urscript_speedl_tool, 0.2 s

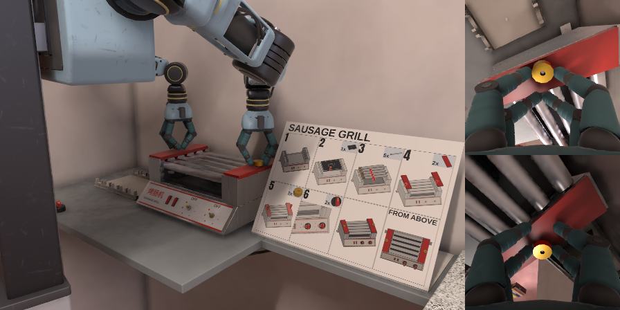R 64 283 1084, 0 100 0, 99 0 14, 27, tips 19 -22 131, 19 21 131, -19 20 131, -19 -21 131. L -168 282 1256, 0 100 0, 90 0 44, 26, tips 19 21 130, 19 -21 131, -19 -8 127, -19 8 127. Base. Camera 445, 0 24 97, 100 1 0

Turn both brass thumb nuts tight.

speedl(in_tool([-0.011, -0.039, 0.005, -0.03, -0.03, -2.18]), a=5) # right
rq_move(179) # right
set_thumb([0.000, 0.000, 0.000]) # right
set_index([0.000, 0.000, 0.000]) # right
set_middle([0.000, 0.006, -0.001]) # right
set_ring([0.000, -0.006, -0.001]) # right
speedl(in_tool([0.007, 0.035, -0.001, 0.01, 0.00, -2.05]), a=5) # left
rq_move(189) # left
set_thumb([0.000, 0.000, 0.000]) # left
set_index([0.000, 0.000, 0.000]) # left
set_middle([0.000, 0.000, 0.000]) # left
set_ring([0.000, 0.000, 0.000]) # left
set_base([0.000, 0.000, 0.00])
